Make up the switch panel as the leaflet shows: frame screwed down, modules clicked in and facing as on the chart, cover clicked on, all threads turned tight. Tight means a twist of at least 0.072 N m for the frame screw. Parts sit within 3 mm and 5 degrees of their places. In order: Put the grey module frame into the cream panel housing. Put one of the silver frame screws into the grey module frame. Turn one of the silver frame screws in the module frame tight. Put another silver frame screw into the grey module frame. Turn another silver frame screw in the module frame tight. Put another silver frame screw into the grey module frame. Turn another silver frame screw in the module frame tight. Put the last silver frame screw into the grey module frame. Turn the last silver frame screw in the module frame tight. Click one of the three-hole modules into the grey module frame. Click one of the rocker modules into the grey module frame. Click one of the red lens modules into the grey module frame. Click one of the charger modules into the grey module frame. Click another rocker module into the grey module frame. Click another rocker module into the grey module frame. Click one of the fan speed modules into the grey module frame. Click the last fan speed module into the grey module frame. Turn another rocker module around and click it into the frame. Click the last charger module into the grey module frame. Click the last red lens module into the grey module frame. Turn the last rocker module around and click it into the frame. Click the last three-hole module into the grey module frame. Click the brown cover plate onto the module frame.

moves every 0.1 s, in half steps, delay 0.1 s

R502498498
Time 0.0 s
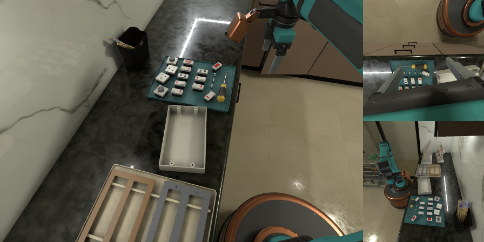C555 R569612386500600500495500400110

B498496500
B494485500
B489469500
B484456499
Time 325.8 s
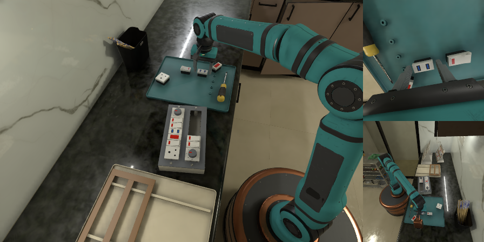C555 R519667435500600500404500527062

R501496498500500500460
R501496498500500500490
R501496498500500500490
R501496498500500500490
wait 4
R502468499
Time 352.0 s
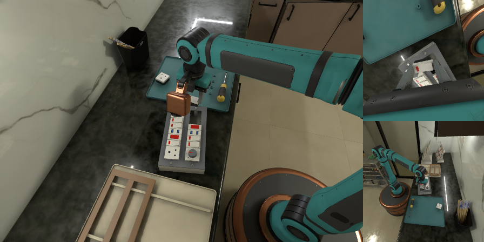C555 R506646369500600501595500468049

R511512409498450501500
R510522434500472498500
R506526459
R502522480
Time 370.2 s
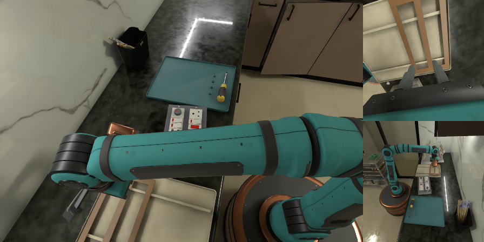C555 R448643281501600501403500526045

R466500451
R480498470
R492498486
hold
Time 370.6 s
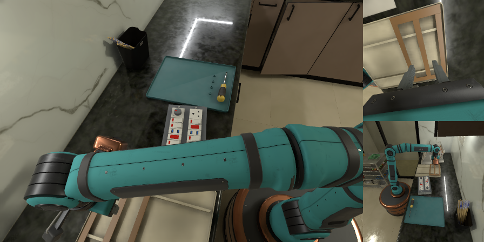C555 R444643275501600501403500526045

hold
hold
hold
hold
hold
R502498501
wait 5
R501522502
R502548499
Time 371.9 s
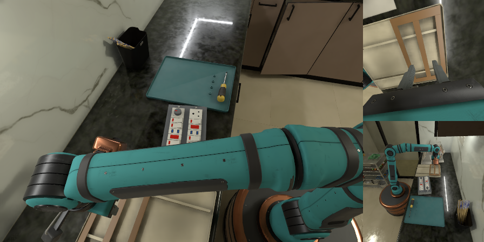C555 R444643275501600500403500526045

R502576499
R502590499
R502590499499502502500
R502582501
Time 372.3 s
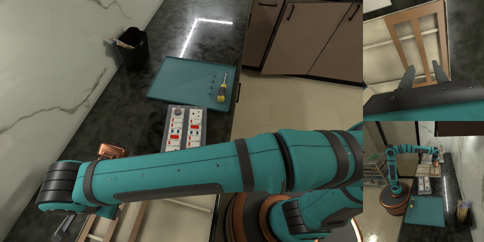C555 R444655275501600500403501526045

R502566501
R502548501500500500500
R502528499
hold
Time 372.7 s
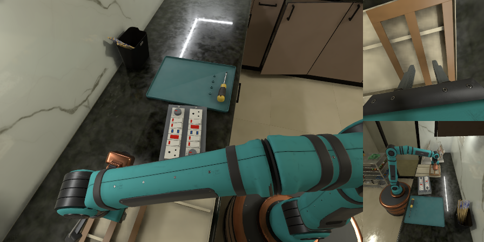C555 R444666275500600500404500526045

hold
R502498499500500500460
R502498499500500500460
R500498500500500500470
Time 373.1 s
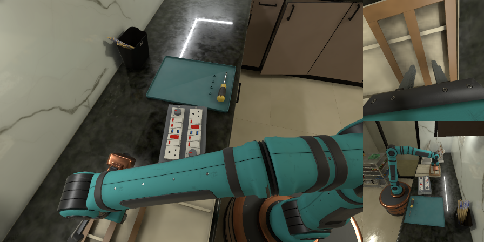C555 R444667275500600500404500526020

hold
hold
R502498501
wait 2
R502470501
R503440503
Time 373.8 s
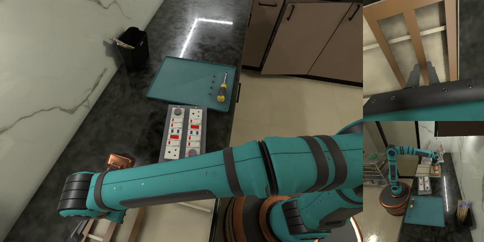C555 R444667275500600500404500526019

R512404513
R527390530500498500500
R550402561500496500500
R571428593500494500500
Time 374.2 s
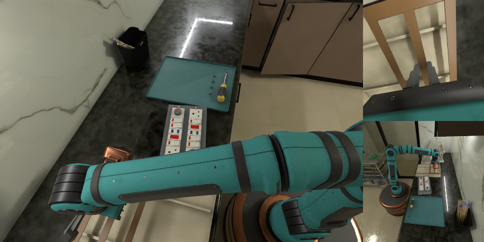C555 R446654277500600500403500526019

R588460615500492500500
R598480626500490500500
R601492628502490500500
R601496629502490500500
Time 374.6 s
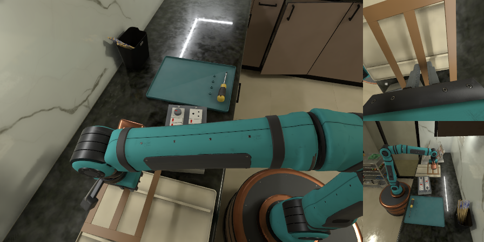C555 R459647295500600499402500521019

R601498630502490500500
R601498629502490500500
R600498628502490500500
R598498628502492500500
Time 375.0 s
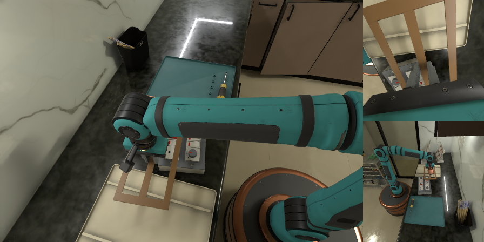C555 R475647316500600499401500516019

R593500619502492500500
R586500609502494500500
R574504593
R562506577
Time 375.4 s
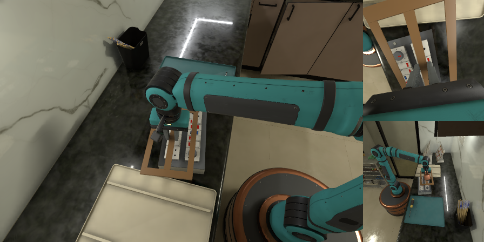C555 R490647335499600499401500511019

R544514553
R528520533
R516516516502498500500
R507508505
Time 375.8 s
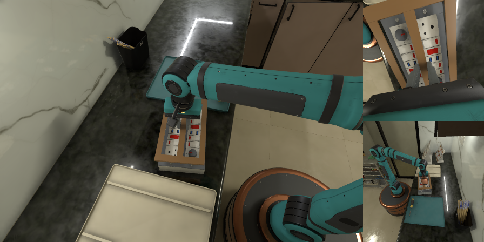C555 R497650344500600500401500511019

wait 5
R502498498
hold
hold
hold
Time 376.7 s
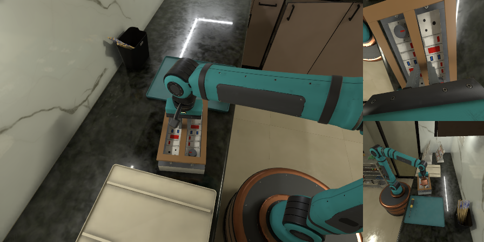C555 R497651345500600500401500510019

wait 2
R500500498
R500504498
R502510498
R502512498
R502512498
R502512498
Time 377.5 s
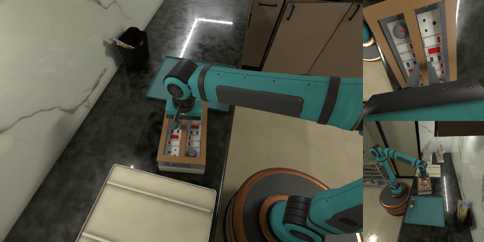C555 R497652344500600500401500510019

R502512498
R502512498
R502512498
R502512498
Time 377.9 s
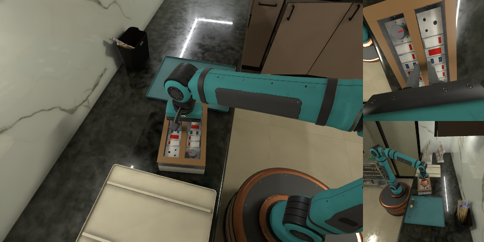C555 R497655344500600500401500510019

R502512500
R502512500
R502512500
R502512498
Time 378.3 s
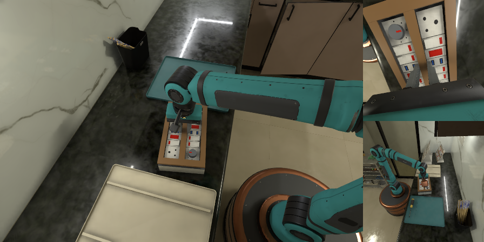C555 R497657344500600500401500510019

R502510498
R502506498
hold
R502498498
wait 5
R502498500500500500510
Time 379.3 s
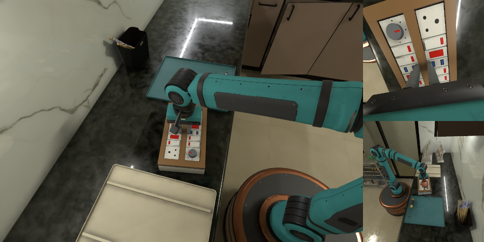C555 R497659344500600500401500510019

R502498500500500500507
hold
hold
R502494498
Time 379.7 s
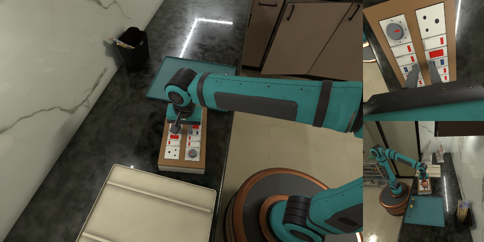C555 R497659344500600500401500510026

R502488498
R502484498500500500474
hold
hold
hold
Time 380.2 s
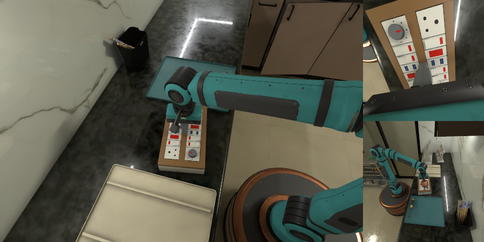C555 R497657344500600500401500510000

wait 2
R500500500
R500504500
R500508500
R502510500
R502510498
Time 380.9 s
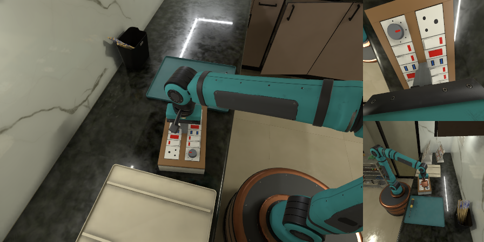C555 R497658345500600500401500510000

R502510498
R502512498
R502514498
R502520498
R502524498
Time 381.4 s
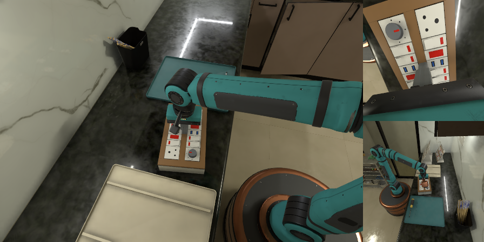C555 R497659345500600500401500510000

R502528498
R502530498
R502498498
hold
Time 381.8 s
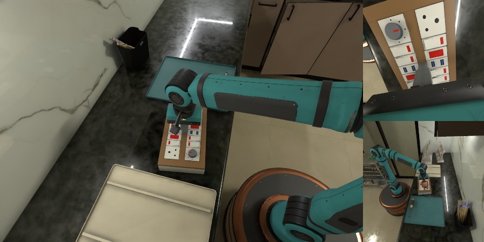C555 R497659345500600500401500510000

hold
hold
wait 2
R502472498
R506446497500500500510
